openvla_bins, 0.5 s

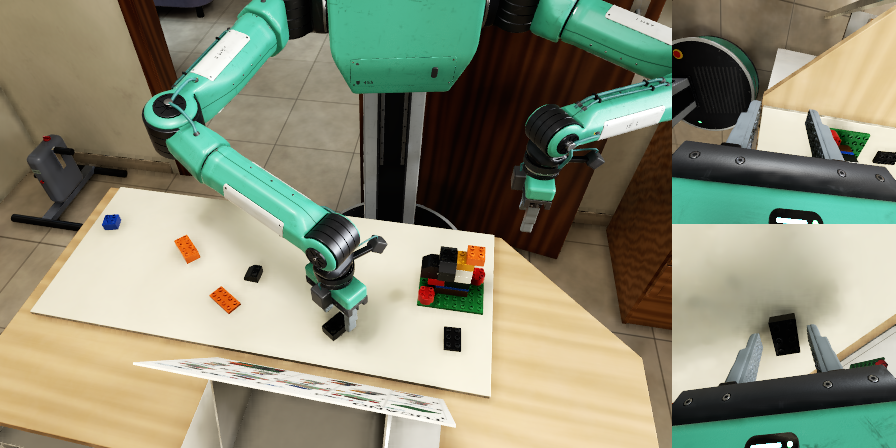R 6 170 970, 6 68 73, 68 50 -53, 52. L 383 -18 1038, 5 68 73, -20 72 -66, 52. Base. Camera 877, -5 -68 -73

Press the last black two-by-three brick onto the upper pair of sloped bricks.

128 131 131 128 129 129 120 128 128 128 128 128 128 120 128 128 128
